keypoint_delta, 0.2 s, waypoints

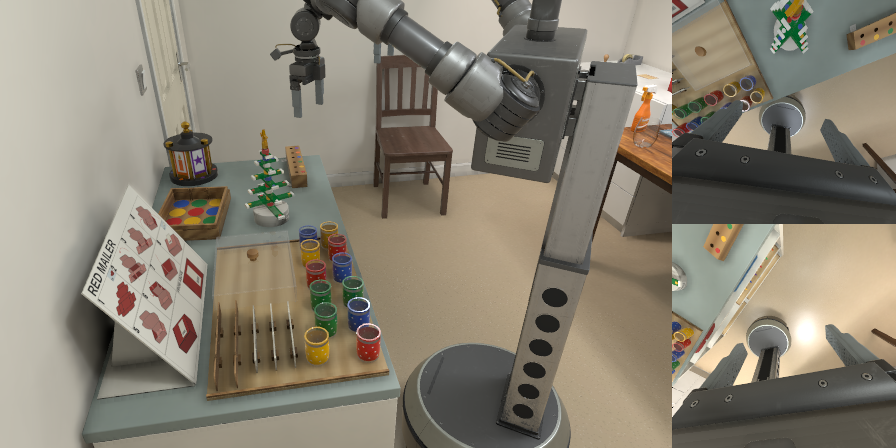R 154 372 1674, 0 100 0, 44 0 90, 110. L -78 420 1304, 0 100 0, 44 0 90, 110. Base. Camera 801, -1 52 85, 100 1 0

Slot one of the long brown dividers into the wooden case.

R499500500500500500500500500 L499500500500501500500501500 B553500501
